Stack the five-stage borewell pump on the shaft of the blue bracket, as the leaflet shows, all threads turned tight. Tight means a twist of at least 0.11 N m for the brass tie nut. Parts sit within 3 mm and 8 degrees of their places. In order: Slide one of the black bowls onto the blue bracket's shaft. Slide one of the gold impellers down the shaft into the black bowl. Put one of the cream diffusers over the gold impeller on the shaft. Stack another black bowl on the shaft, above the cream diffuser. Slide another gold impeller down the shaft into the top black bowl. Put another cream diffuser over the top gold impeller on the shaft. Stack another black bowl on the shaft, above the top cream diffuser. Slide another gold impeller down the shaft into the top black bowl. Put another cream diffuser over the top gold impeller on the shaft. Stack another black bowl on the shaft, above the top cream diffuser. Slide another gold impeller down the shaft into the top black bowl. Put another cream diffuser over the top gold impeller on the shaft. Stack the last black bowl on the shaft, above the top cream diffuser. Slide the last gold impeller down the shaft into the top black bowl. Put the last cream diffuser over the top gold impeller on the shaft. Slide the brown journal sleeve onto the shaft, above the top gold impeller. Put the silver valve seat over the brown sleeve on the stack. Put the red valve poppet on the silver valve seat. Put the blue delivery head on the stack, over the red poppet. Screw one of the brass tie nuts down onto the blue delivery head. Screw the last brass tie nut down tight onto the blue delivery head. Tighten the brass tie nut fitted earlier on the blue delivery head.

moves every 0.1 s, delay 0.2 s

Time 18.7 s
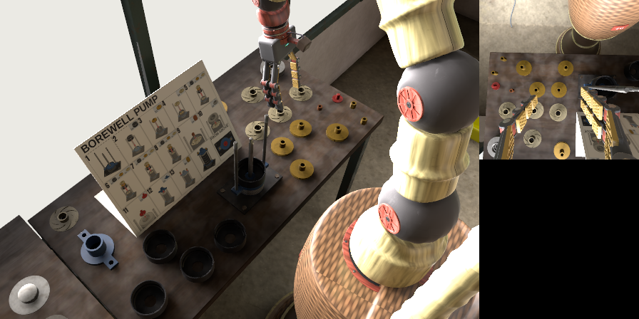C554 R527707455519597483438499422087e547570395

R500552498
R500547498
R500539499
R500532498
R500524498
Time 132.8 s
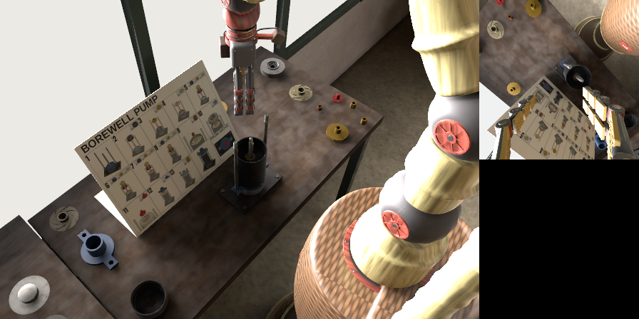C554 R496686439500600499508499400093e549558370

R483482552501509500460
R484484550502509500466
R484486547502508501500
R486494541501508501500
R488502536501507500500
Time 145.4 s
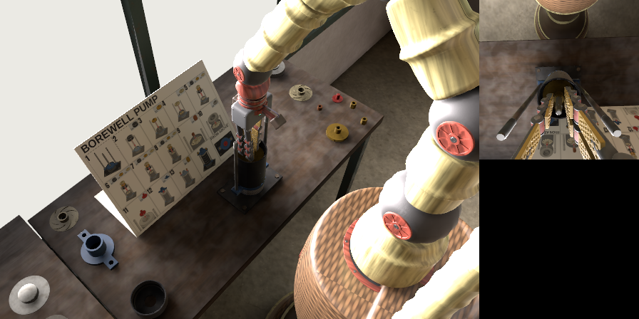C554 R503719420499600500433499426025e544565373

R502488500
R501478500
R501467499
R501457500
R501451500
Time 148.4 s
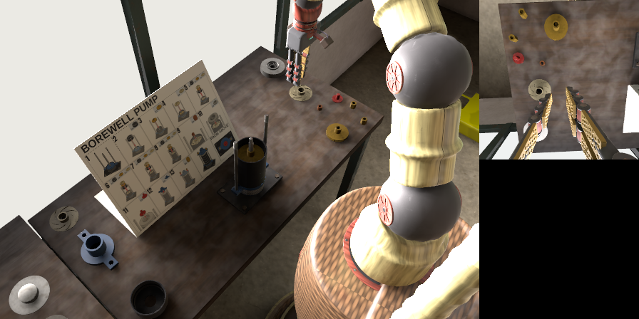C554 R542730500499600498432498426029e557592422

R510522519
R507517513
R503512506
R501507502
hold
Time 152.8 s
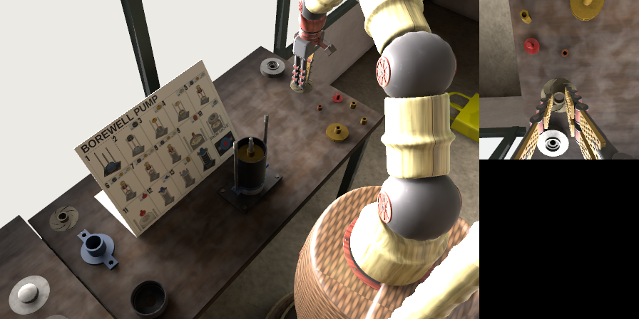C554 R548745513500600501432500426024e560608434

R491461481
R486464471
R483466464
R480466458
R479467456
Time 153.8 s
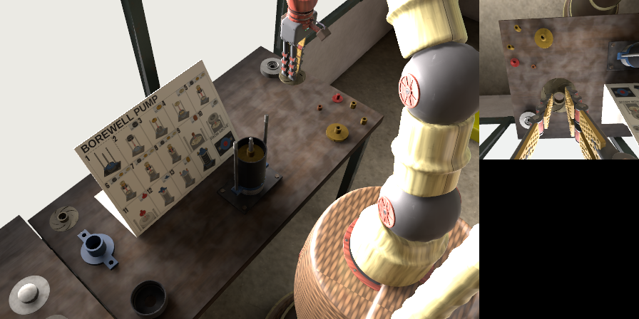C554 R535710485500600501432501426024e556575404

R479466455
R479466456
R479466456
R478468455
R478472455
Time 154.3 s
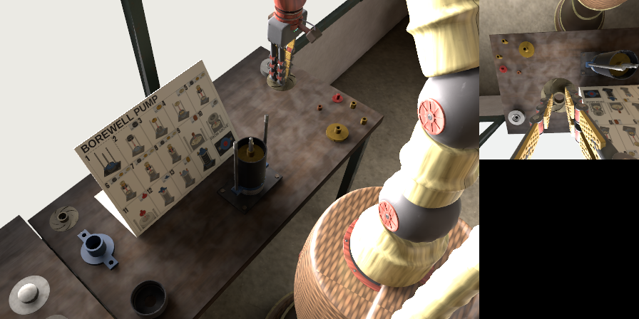C554 R523693461500600501432501426024e555562383

R479481456
R479489457
R478497456
R478502455
R480506458
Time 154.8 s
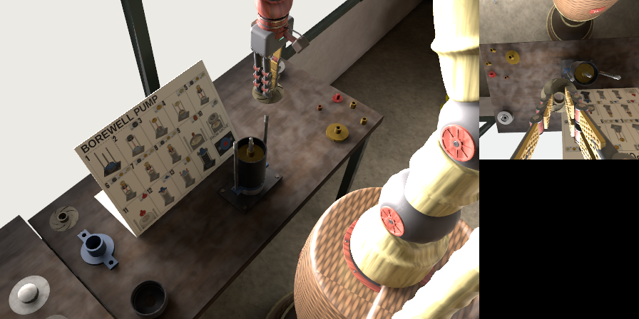C554 R512683439500600501432501426024e558555365

R483510464
R487517473
R491524481
R496526490
R499525495
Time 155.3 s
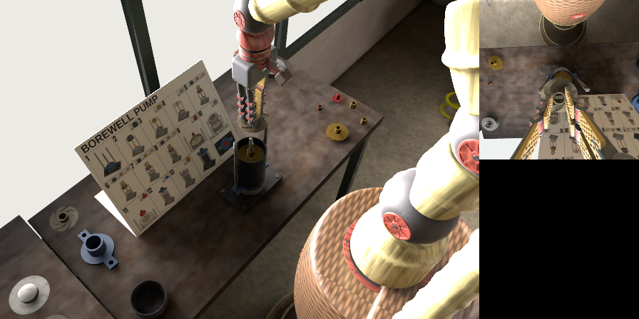C554 R503689421500600501432501426024e557554358

R501518499
R501512499
hold
R501501499
R501498500
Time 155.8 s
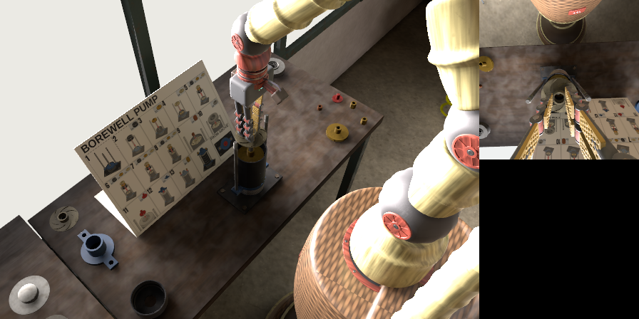C554 R503699419500600500432500426024e553557362

hold
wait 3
R502499500
R502499501
hold
hold
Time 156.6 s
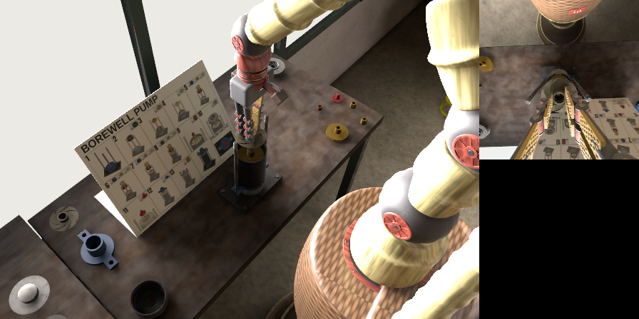C554 R503699419500600500432500426024e553557362

hold
R500505499
R500513499
R501523500
R501528500501500500500
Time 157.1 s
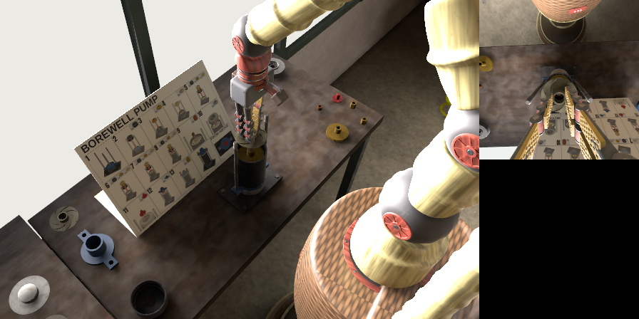C554 R503701419500600500432500426024e553558363

R501526500
R501521499
R501515499501500500500
R502513499
R501510499
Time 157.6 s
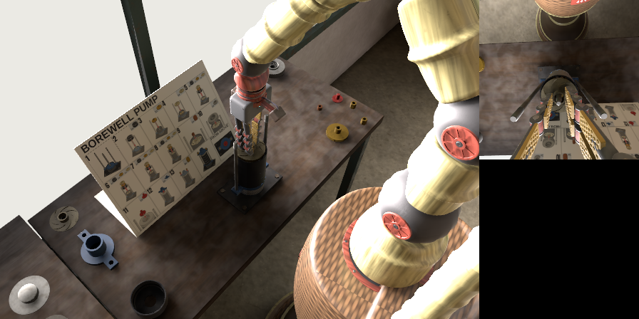C554 R503713420500600501432501426024e547562369

R501509499
R500504500
hold
hold
R501500500500500500510
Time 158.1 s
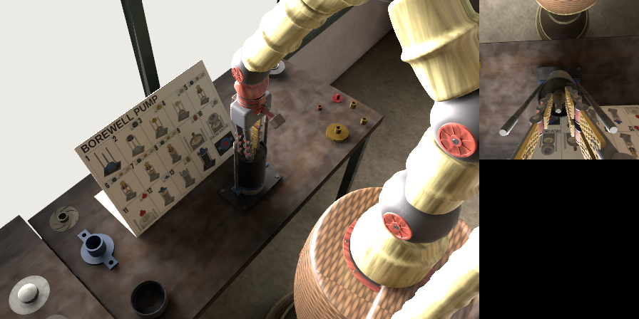C554 R503718420501600501432501426024e544564372

R501500500500500500509
hold
hold
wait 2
R501495499
R501488499
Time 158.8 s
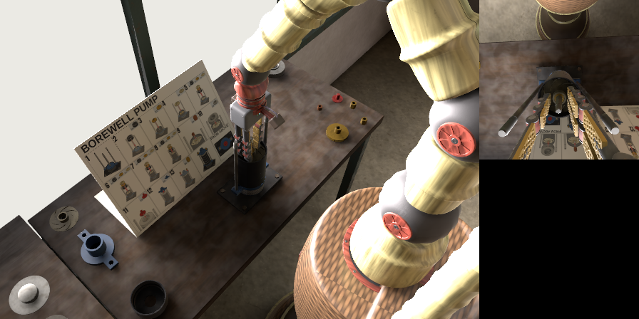C554 R503718420501600501432501426034e544565372

R501478499
R501467499
R501460499
R501457500
R501461500
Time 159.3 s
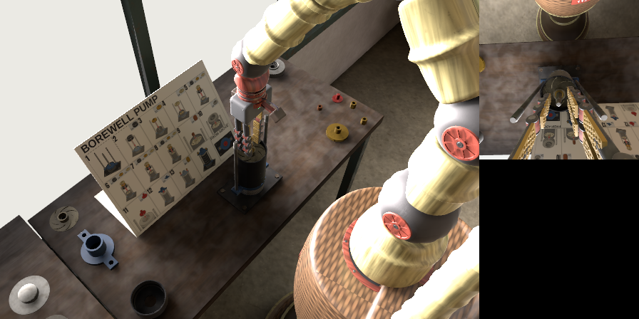C554 R503711419501600501432501426034e548561368

R501467501
R501475501
R501483500
R501489500
hold
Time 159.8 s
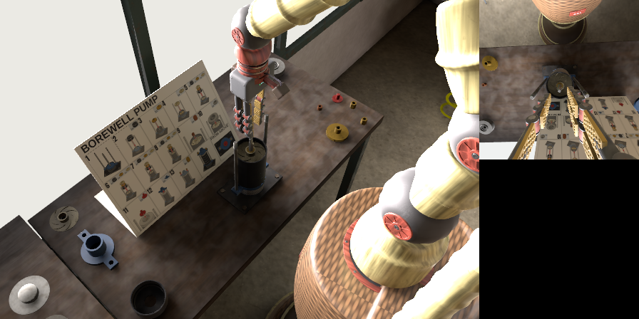C554 R503693420500600501432501426034e556556359

hold
hold
R497496494500500500540
R492493488500499500540
R485489478500497500540
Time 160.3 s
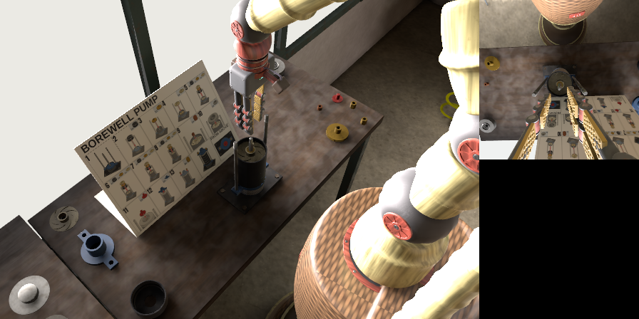C554 R503691420501600501432501426034e556555358

R479486470500495500540
R474484464500494500540
R472485462499494500540
R474490464499495501540
R476497467499495501540
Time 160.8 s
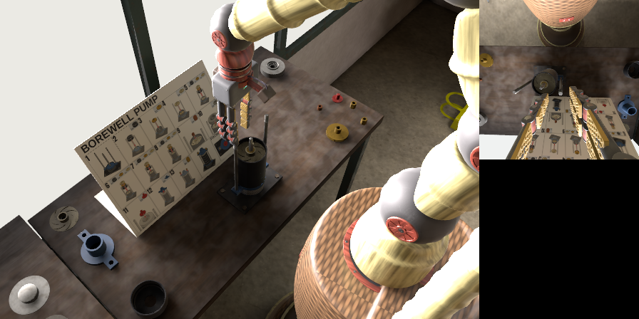C554 R493685406501600502437502422047e558553353

R477510467499494501540
R475521465498494501533
R474529464498494501500
R473533463499493501500
R473536462499493501500
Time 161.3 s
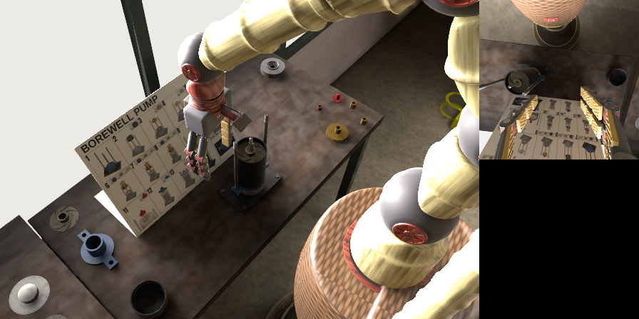C554 R480689389501600501445502416091e554554350

R473536462499493501500
R474536463499493501500
R473536463499492501500
R474537463499493501500
R473537464499493502500
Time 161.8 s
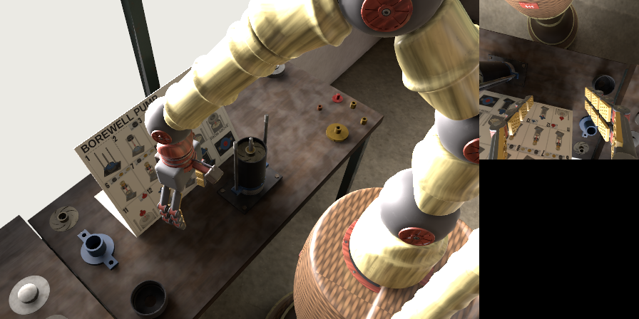C554 R466707370501600502456502410102e537560351

R474537464498493502500
R474537463498492501500
R474536463499493501500
R474535464499493501500
R477533468499494502500
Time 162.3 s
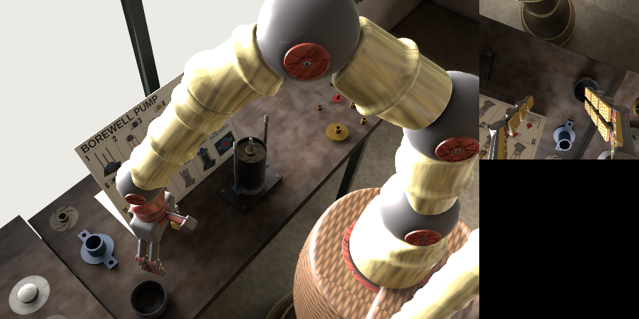C554 R452726351502600501468501405102e516572346

R481530473499494502500
R486525479499495501500
R488520484499497501500
R493515490
R497510495499499501500
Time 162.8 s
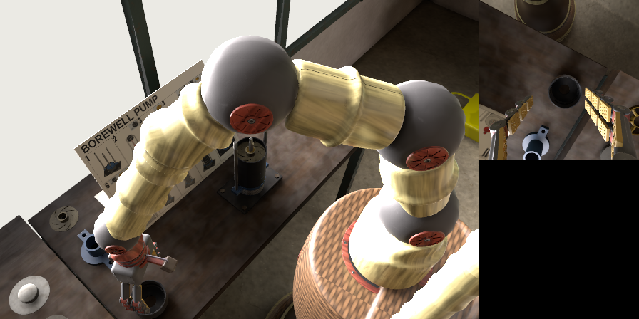C554 R443741338501600501477501403102e501584339

R500504498
hold
hold
hold
R501504500
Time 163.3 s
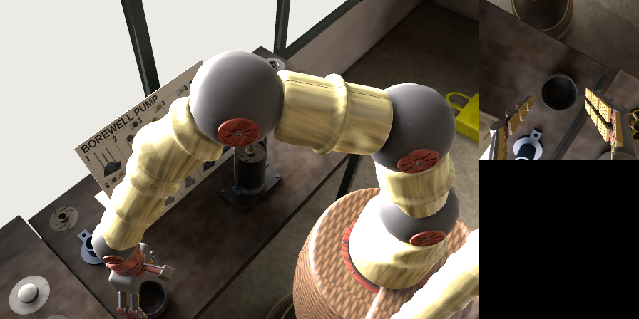C554 R440746335501600500478500402102e498588337

R501511500500500501500
R502517500
R502518500
R502515500
R501509500499500501500
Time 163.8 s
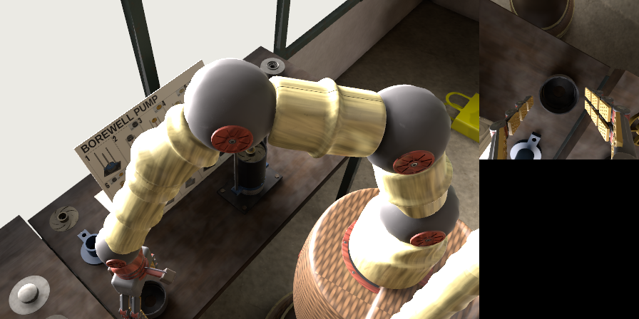C554 R440751335500600500478500402102e496591337

R501503500
hold
hold
hold
hold
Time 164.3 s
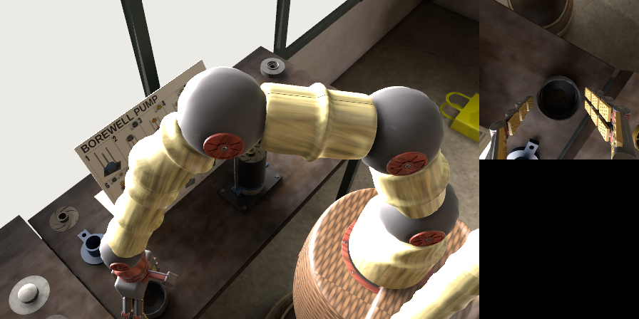C554 R440755335499600499478499402102e493594337

R501499500500500500460
R501499500500500500460
R501498500500500500460
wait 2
R502498501500500500460
R501498501500500500460
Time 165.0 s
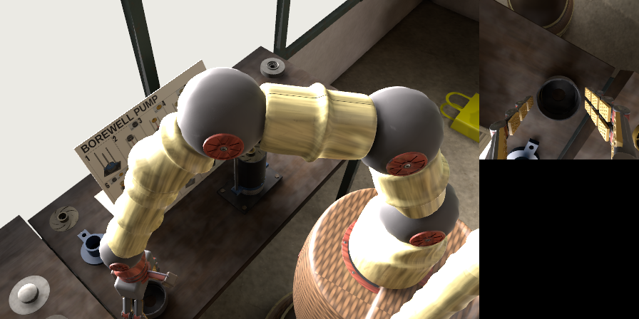C554 R440755335499600499478499402102e493594337

R501498500500500500460
R501499500500500500490
R501499500500500500490
R501499500500500500490
hold
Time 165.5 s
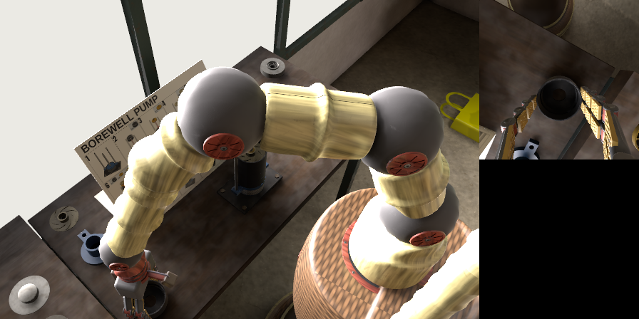C554 R440755335500600499478499402085e493594337

R502495500
R502489500
R501477500
R501466501500499501500
R501457502500498501500
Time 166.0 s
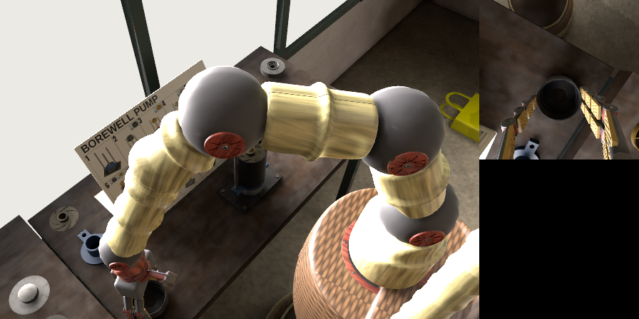C554 R440754335500600499478499402084e494593337

R504454503500496500500
R505455506500496499500
R510459512500496499500
R516463521500496499500
R523466530500496499500
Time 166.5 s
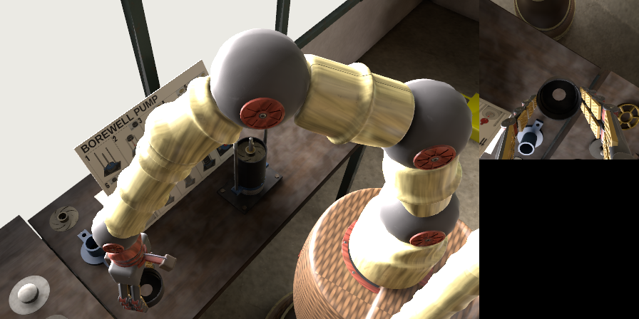C554 R441734336498600499482499402084e505580338

R527466535501495500500
R530467538501495500500
R530467539501495499500
R530467539500495499500
R530467539501495499500
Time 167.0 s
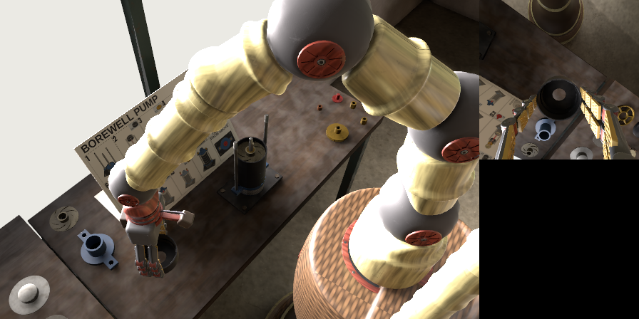C554 R452718350498600499490499400084e521568345

R531467540501495499500
R531467540501495499500
R531467540501495499500
R531467540501495499500
R530467540501495499500
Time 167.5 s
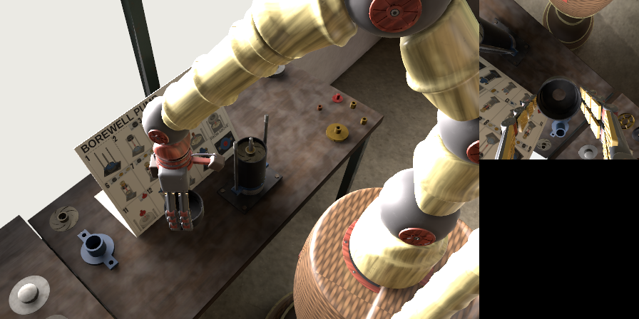C554 R466702370498600499499499400084e540559350

R531468540501495499500
R531469540501495499500
R531475540501495499500
R531485540501495499500
R531494541501496499500
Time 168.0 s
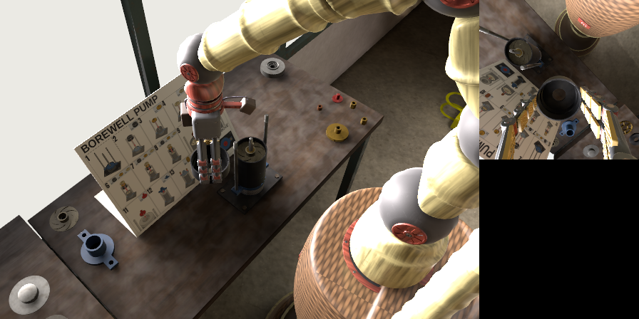C554 R481686390498600499508499400084e555554350

R532500542501496499500
R531504540501496499500
R528507535501496499500
R522512528501497499500
R517519521
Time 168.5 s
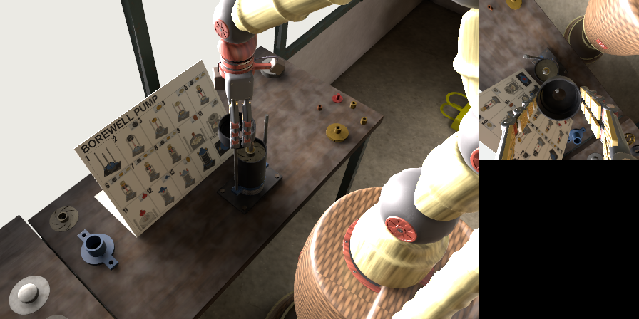C554 R496683410498600499516499401084e559553352

R511525514
R506526507
R502522502
R501515500
R501508499
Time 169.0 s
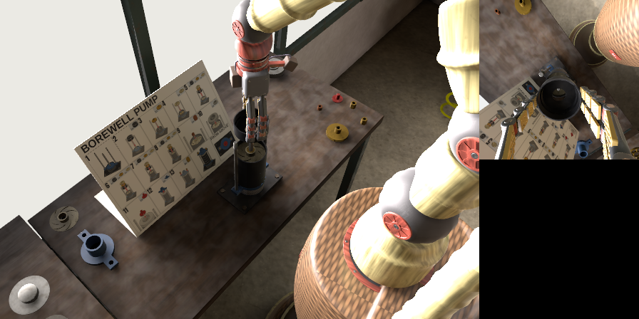C554 R503693419499600499519499402084e555556360

hold
hold
R501498500
hold
R501500500
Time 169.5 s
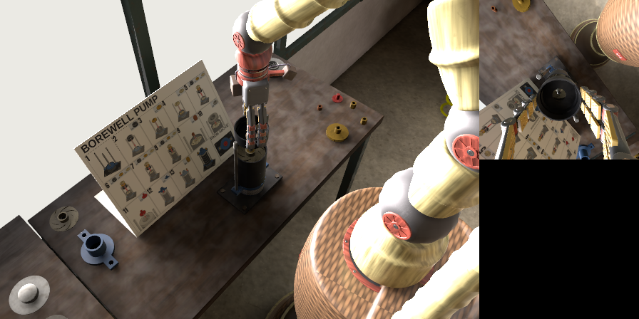C554 R503698419499600500519500402084e554557362

R501505500
R501511500
R500519500
R500525500
R501525499
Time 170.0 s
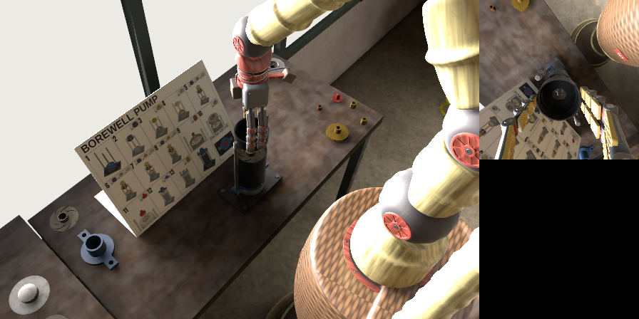C554 R503701420500600499519499402084e552558363

R502520499
R502512499
R501507499
R501503499
R501500500500499500500
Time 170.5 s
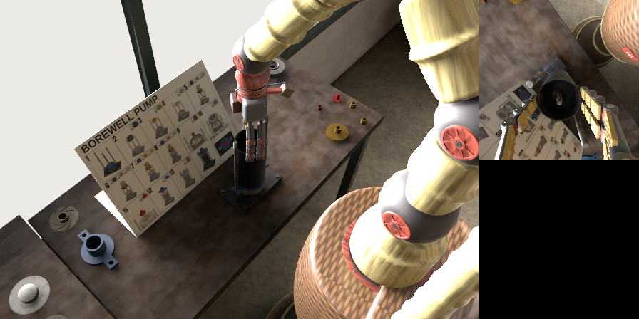C554 R503712420499600499519500402084e547562369

R501499500
hold
hold
R501499499500500500510
hold
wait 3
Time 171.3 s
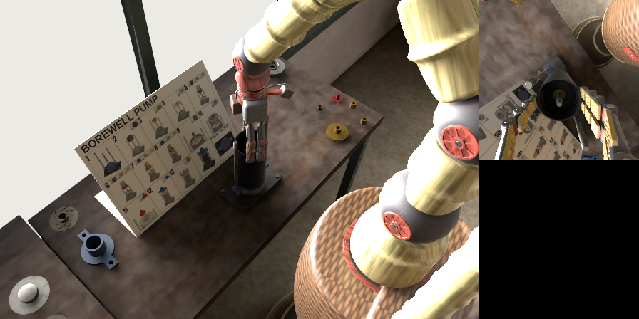C554 R503713420500600499520500402084e547562370

hold
hold
hold
R500495500
R501488500
R501478500
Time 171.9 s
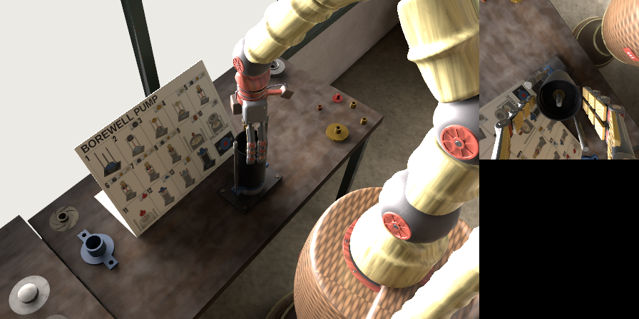C554 R503713420500600499520499402094e547562370

R503468500
R506462503
R511462507
R517469511500501500500
R522477515500503500500
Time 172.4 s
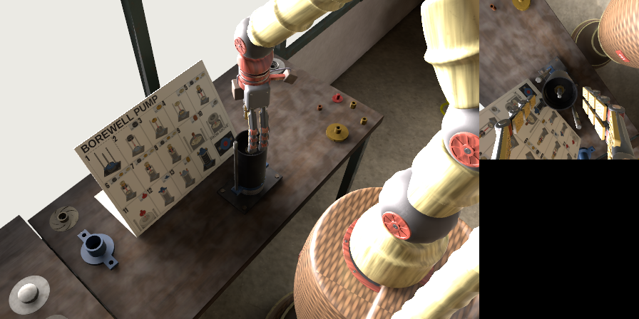C554 R504700420499600500520500402094e552558364

R528487519500505500500
R533495522500506499500
R537505524500508499500
R540513526500509499500
R541521526500509499500
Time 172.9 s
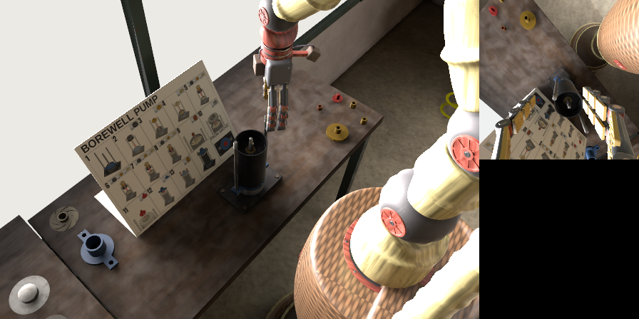C554 R517692429499600499513500401094e559555361

R541527527501509499500
R540532526501510499500
R540535525501510499500
R538537524501510499500
R538538523501510499500
